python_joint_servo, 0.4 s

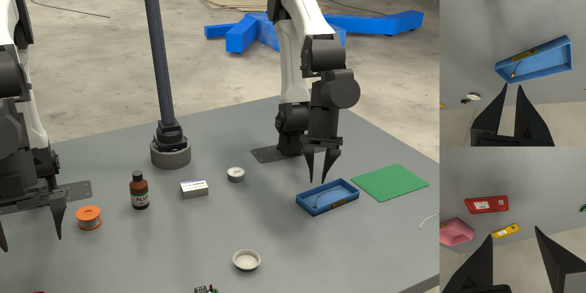R joints 0 -10 113 53 89 0, 343 -298 123, 39 1 -92, -1 100 1, 75. L joints 10 -28 141 41 81 -18, 270 250 62, 41 -23 -89, 51 86 1, 19. Camera 928 -196 593, -81 28 -51, 33 94 0
right.servo_j([0.003, -0.167, 1.977, 0.929, 1.562, -0.005])
right.gripper.move(0.075)
left.servo_j([0.178, -0.493, 2.457, 0.718, 1.420, -0.319])
left.gripper.move(0.019)

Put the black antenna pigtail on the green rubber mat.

left.servo_j([0.182, -0.479, 2.457, 0.704, 1.420, -0.325])
